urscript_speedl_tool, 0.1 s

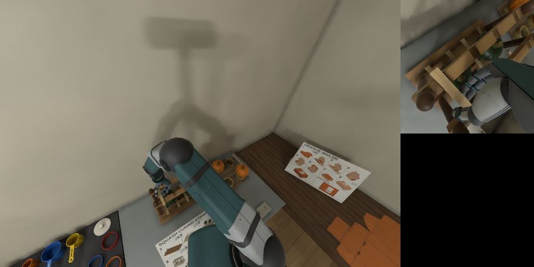R -241 810 340, -35 81 -48, 70 56 44, 27, tips 15 26 125, 24 68 126, 7 68 125. Base. Camera 1033, 0 68 73, 100 0 0

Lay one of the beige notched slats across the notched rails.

speedl(in_tool([0.000, -0.008, 0.004, -0.01, -0.02, -0.02]), a=5)
rq_move(183)
set_thumb([0.000, 0.000, 0.000])
set_index([0.000, 0.000, 0.000])
set_middle([0.000, 0.000, 0.000])
set_base([0.000, 0.000, 0.00])
